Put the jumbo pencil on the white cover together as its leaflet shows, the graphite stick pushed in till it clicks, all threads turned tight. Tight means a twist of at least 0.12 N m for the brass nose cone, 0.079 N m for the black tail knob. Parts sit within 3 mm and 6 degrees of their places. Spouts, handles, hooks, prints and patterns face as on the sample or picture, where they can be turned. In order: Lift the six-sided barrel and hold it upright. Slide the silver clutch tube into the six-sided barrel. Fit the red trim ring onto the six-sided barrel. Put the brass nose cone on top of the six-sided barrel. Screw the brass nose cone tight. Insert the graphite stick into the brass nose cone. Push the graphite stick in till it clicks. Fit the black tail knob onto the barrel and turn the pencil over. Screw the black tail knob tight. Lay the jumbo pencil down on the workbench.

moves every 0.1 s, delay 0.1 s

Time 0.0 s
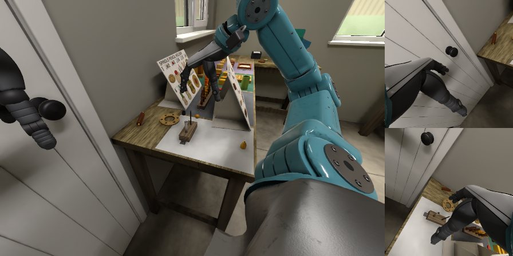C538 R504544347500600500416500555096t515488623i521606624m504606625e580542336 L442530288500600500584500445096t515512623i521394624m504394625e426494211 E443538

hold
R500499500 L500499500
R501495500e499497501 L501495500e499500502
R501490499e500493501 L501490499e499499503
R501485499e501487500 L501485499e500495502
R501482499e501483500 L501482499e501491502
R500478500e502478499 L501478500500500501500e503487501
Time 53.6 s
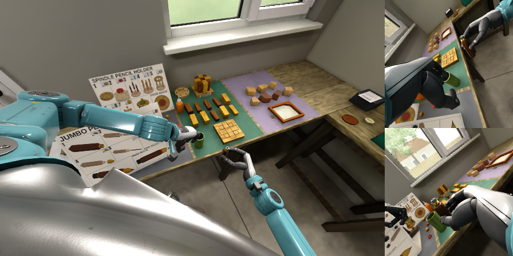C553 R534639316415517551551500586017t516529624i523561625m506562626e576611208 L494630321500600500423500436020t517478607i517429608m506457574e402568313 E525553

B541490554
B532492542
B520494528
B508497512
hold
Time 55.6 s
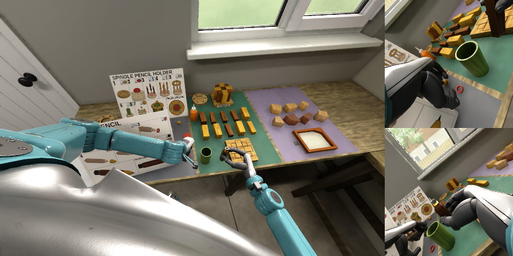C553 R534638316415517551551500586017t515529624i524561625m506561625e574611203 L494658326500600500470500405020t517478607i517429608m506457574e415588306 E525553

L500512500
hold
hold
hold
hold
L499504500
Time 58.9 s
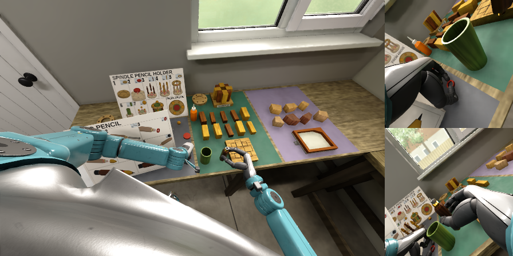C553 R534638316415517551551500586017t515529624i524561625m506562625e574611204 L493669327500600500473500404008t517470607i518438608m506457566e419593303 E525553

R498504514500499499500 L500490500
R497503517 L500482501
R497503515500499499500 L500476500
R498502509 L500465500
L500454500e493484511
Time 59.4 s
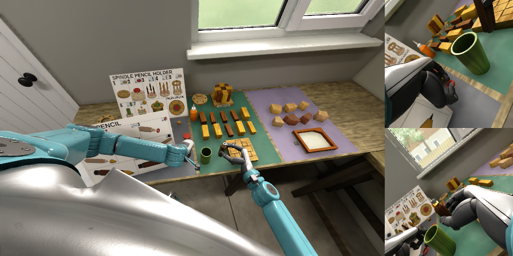C553 R533640323415518550550499586017t515529624i524561625m506562625e573612210 L493660326500600500473500404008t518470607i518438608m506456565e417591304 E525553

L500446500e493481514
L501444500e496482514
Rt504522492 L505444500e503486514
L510447499e510488515
L516457498500507500500
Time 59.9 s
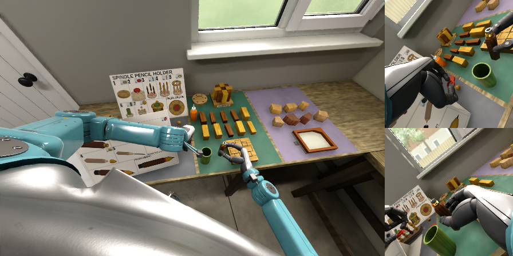C553 R533640323415518550550499586017t516529624i524561625m506561625e572612211 L495632327500600500473500404008t518470607i518438608m506456564e414582310 E525553

L519468499500514501500
L520478499500521500500
L520485499499525500500
R500500500 L521491499500527500500
L523494499500527500500
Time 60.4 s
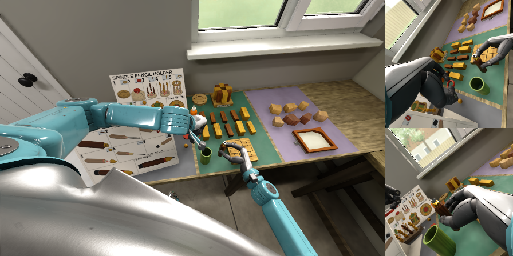C553 R533640323415518550550499586017t517529624i524561625m506561625e572612211 L505618326499600500444500417008t518470607i518438608m506456564e418577317 E525553

L525497499500527500500
L526499499499527500500
L527500498499527499500e513490510
L528500498500527499500
L529501498500528500500
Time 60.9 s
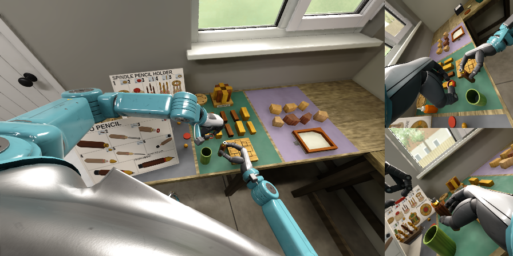C553 R533640323415518550550499586017t517529624i524561625m506561625e572612211 L518617325500600500411500454008t518470607i518438608m506456564e423572321 E525553

L528501498500527500500
L525502499500526499500
Rt502522493 L521505499500524499500
L514512499500515500500
L507517499
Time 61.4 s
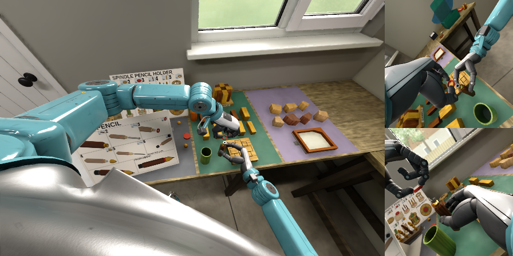C553 R533640323415518550550499586017t517529624i524561625m506561625e572612211 L531619324500600500400500498008t518470607i518438608m506456564e434568325 E525553

L502513499
L500505500
hold
hold
hold
L500505500499500500500
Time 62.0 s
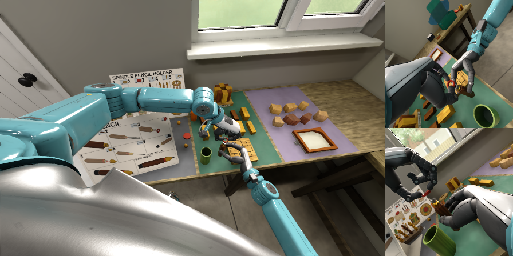C553 R533640323415518550550499586017t516529624i524561625m506561625e572612211 L532623324500600500400500500008t518470607i518438608m506456564e437570325 E525553

L500509500498500500500
L501510500
L500508500
L500507500
L500507500
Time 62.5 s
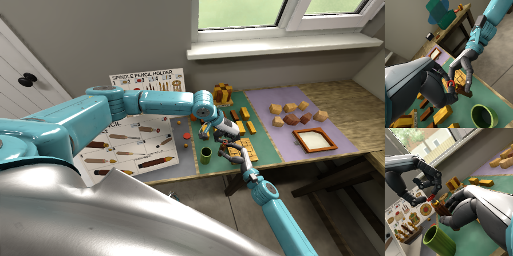C553 R533640323415518550550499586017t516529624i524561625m506561625e572612211 L532627324500600498400500500008t518470607i518438608m506456564e437572324 E525553

Rt501522492 L500508500
L500509500
L500509500
L500508500
L500505500
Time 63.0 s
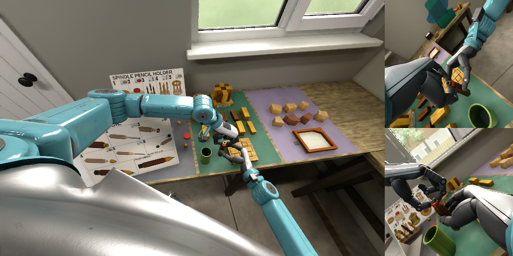C553 R533640323415518550550499586017t516529624i524561625m506562625e572612211 L532632324500600499400500500008t518470607i518438608m506456564e437574323 E525553

hold
hold
L500499500t500499499i501505498
Li500502500
L500498500t500501500i500499500
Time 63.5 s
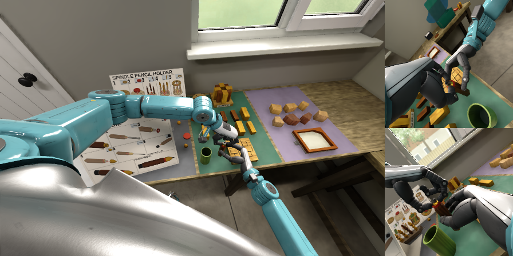C553 R533640323415518550550499586017t516529624i524561625m506562625e572612211 L532632324500600499400500500008t518470607i518438609m506456564e437575323 E525553

L500496500t500502500i500498500
L500489500t500503500i500497499
R501500499 L500481500t499506500i499493500m500501503
R504499494 L499472499500498500500t499507501i499492499m500500506
R508498487 L497470499500494500500t499504500m500501507e495486506
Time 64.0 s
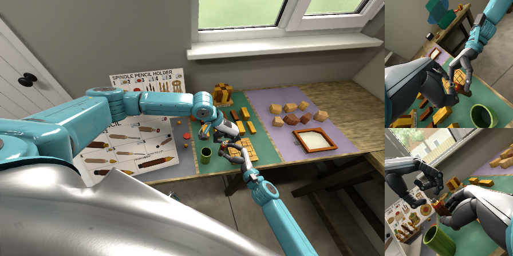C553 R534640323415518550550499586017t516529624i524561625m506562625e572612211 L532626324500600499400500499015t517475607i517433608m506456566e437573324 E525553

R513496477501500499500 L495481499500487500500m500500506
R518494470 L493496498500480500500m500500504
R520494468501500499500 L491504497500477500500
R518494469501499499500 L491505497500477500500
R514495476501499499500 L491506497500477500500
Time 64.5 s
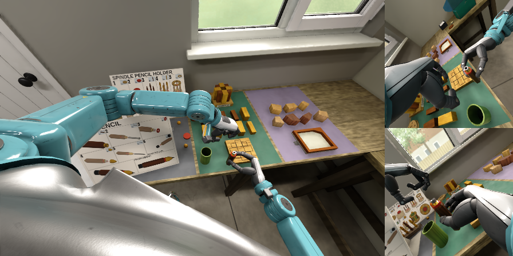C553 R542638309415519550550497586017t516529624i524561625m506562625e578610198 L529621323500600499405500470020t517478607i517428608m506456574e433572324 E525553

R510496483501500499500 L492506497500476500500
R505498492 L492506497501476500500
L491506497501477501500
R500500500 L491506497500477501500
L492505497500477500500
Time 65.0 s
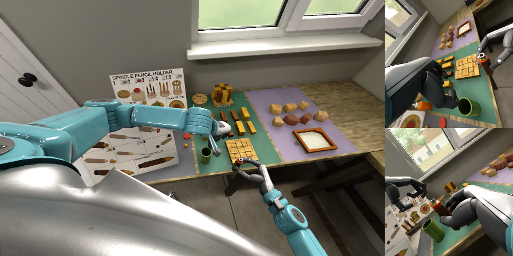C553 R545637303416520550550496586017t516529624i524561625m506562625e580608191 L524624322500600499426500433020t517478607i517428608m506456574e433580319 E525553

L491505497500477500500e509512493
L491505497501477500500e511511493
L492506497501477501500e512512492
L493506497500479501500e512512491
L494504497500483501500e510509493
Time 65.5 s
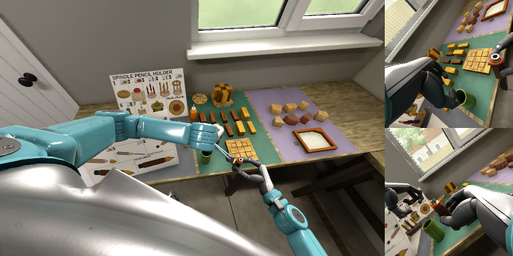C553 R545637303415519550550496586017t516529624i524561625m506562625e580608190 L520627320500600500460500408020t517478607i517428608m506456574e438586315 E525553

L495503498500488500500
L498502499500494500500
hold
hold
hold
